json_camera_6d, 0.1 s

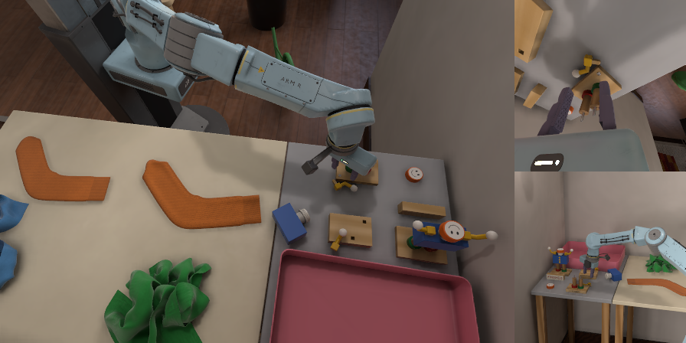R 199 -16 690, 14 50 85, -72 -54 43, 42. Camera 701, -5 -44 -90
{"arm": {"position": [0.199, -0.016, 0.690], "rotation": [-0.676, 0.677, -0.291, -0.724, -0.537, 0.433], "gripper": 0.042}}

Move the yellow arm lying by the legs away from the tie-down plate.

{"arm": {"position": [0.196, -0.007, 0.697], "rotation": [-0.834, 0.516, -0.198, -0.546, -0.713, 0.440], "gripper": 0.042}}
